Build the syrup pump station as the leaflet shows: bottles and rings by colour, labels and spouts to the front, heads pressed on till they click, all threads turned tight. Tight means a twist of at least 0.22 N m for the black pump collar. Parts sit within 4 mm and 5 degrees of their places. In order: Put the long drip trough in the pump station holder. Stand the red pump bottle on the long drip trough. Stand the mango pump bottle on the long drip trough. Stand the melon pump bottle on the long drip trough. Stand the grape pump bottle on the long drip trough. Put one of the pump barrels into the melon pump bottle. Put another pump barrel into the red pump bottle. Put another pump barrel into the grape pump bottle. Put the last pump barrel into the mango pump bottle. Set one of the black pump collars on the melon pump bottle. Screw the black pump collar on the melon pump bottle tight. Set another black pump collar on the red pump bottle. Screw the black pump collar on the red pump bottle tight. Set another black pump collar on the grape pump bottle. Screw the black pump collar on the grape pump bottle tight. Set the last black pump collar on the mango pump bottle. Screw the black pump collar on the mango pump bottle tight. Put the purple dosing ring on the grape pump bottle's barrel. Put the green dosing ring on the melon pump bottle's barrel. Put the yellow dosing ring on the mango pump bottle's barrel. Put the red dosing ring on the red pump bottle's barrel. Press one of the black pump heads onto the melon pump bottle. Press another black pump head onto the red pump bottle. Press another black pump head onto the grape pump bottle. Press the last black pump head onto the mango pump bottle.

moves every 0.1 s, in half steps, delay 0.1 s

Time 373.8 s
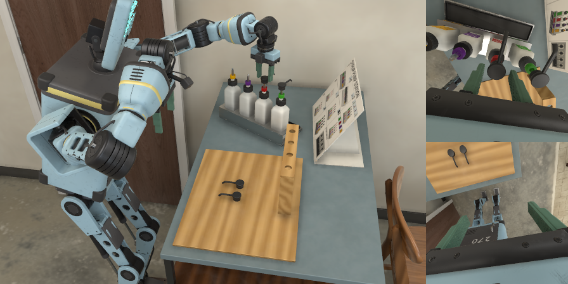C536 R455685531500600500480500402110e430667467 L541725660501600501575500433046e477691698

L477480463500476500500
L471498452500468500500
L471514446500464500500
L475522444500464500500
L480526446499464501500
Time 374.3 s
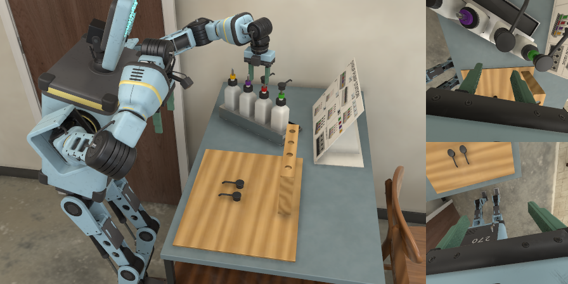C536 R455684531500600500480500402110e430667467 L534724648501600501590500456054e478689697

L481530447499464501500
L484534447500464500500
L485538445500464500500
L488540445499464499500
L488540445499464499500
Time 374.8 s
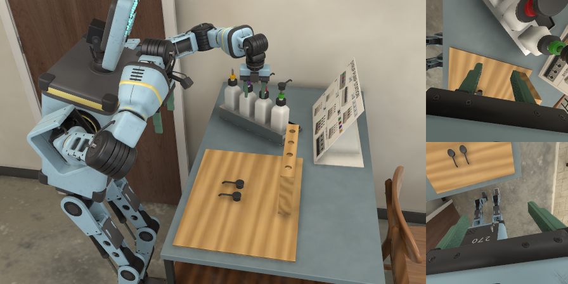C536 R455685531500600500480500402110e430667467 L529733633500600501599500489054e481692692

L488540445499464501500e515508473
L488540445499464501500
L488538445500464500500
L487540447500464500500
L485536445499464499500
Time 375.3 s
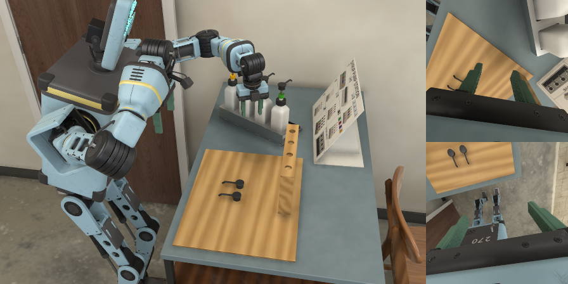C536 R455685531500600500480500402110e430667467 L525744617500600501597500524054e485696684

L484536444499464499500
L485536445500464500500
L487538444500464500500
L487538444499464499500
L485540445499466499500
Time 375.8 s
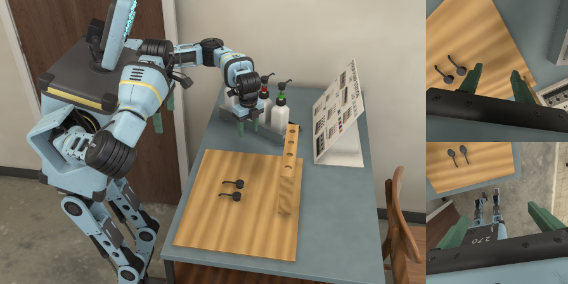C536 R455685531500600500480500402110e430667467 L521754602500600501583500556054e489701674

L487540444500464500500
L487540444500464500500
L485540443497464500500
L487538444499464499500
L485538443500464500500
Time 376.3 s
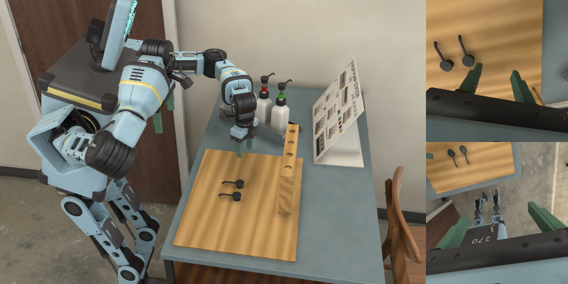C536 R455685531500600500480500402110e430667467 L516765587500600500559500581054e491707661

L485538443500466500500
L487540444500466500500
L488538445499466499500e500516450
L488532454499470499500
L492522468500478500500
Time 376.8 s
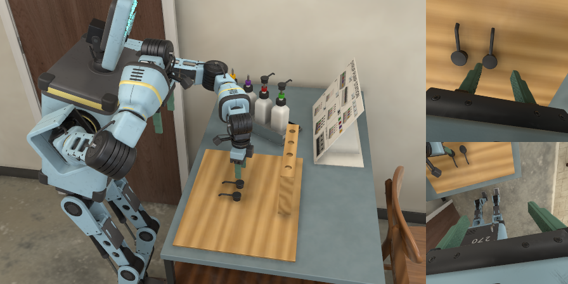C536 R455685531500600500480500402110e430667467 L512776571500600500530500595054e491713647

L497510483
hold
L499500499499500499500
hold
hold
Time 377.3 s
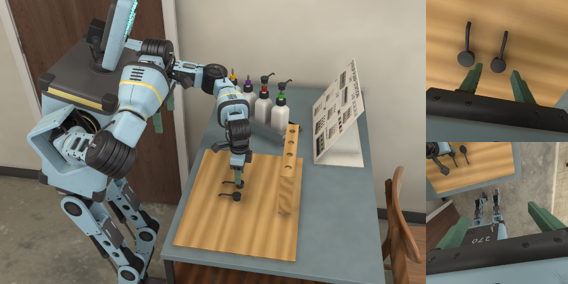C536 R455685531500600500480500402110e430667467 L511778568500600500523500597054e491714642

L502512504
L503524506
L502536504
L501542501
L500536500
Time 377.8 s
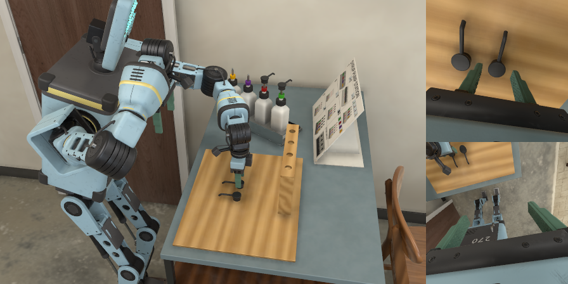C536 R455685531500600500480500402110e430667467 L511784569500600500523500597054e490717643

L500526500
L500512500
hold
L500500500
L500500500500500500460
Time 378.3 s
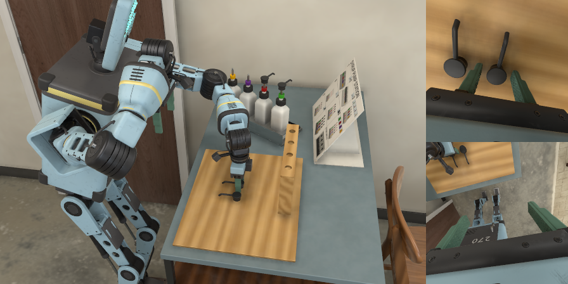C536 R455684531500600500480500402110e430667467 L511789569500600500523500597054e489720642

L499500499500500500460
L499500499500500500460
L500500500500500500467
hold
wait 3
L500484500
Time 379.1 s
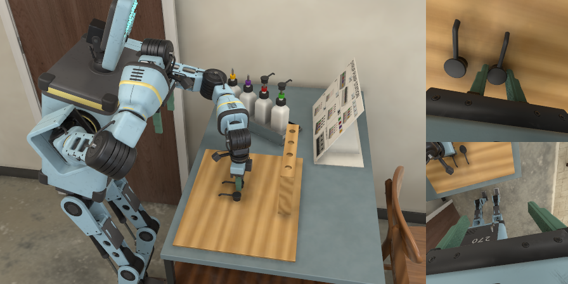C536 R455685531500600500480500402110e430667467 L511789569500600500523500597032e489720642

L500466503
L504448520501510501500
L504438539501524501500
L508442553501532501500
L508450562501534501500
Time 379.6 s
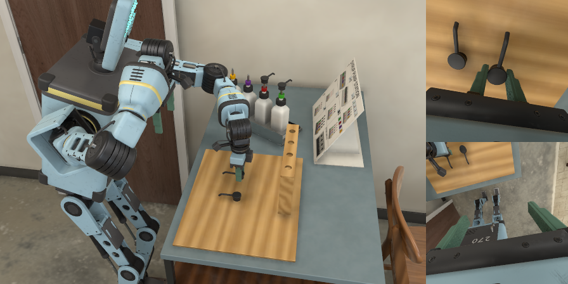C536 R455685530500600500480500402110e430667467 L512778573500600500531500595032e491714647

L508456562500534503500
L508458562501536501500
L508458562501536501500
L507458563501536501500
L507456563501536501500
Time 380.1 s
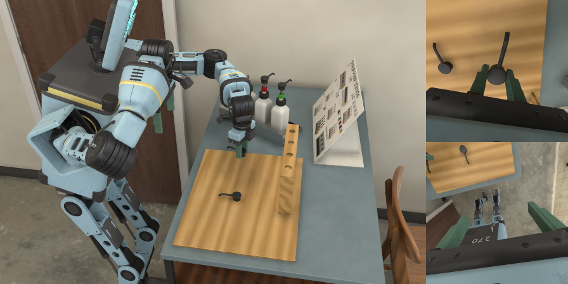C536 R455685531500600500480500402110e430667467 L515766590499600501561500579032e491707663

L507456563501536501500
L508456562501536501500
L508456562501536501500
L508454562501536501500
L508456565501536501500
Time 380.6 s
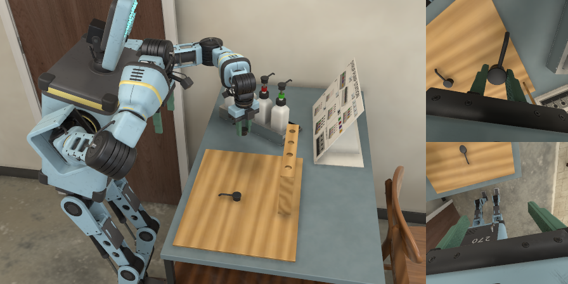C536 R455685531500600500480500402110e430667467 L517753607499600502585500553032e488701678

L507458563501536501500
L507458563503536500500
L508458562501536499500e476476543
L508460562500536500500
L507460563501536501500
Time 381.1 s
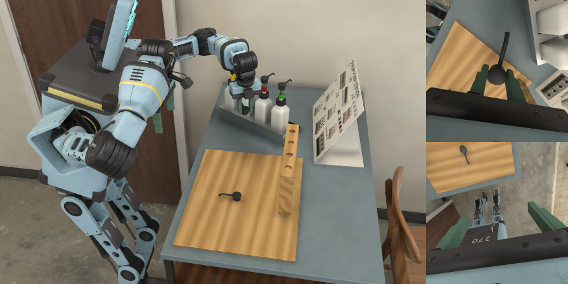C536 R455685531500600500480500402110e430667467 L520741625500600503598499521032e482695691

L507458563501536501500
L507458563501536501500
L507460563501534499500
L507462566501534499500
L507466569500536500500
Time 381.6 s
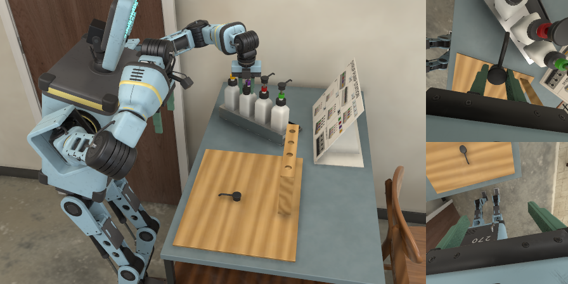C536 R455685531500600500480500402110e430667467 L522730643501600503599499487032e475692701

L505472571499536501500
L507476572499536501500
L508482573500536500500
L509488576500536500500
L507498578499536501500e470500527
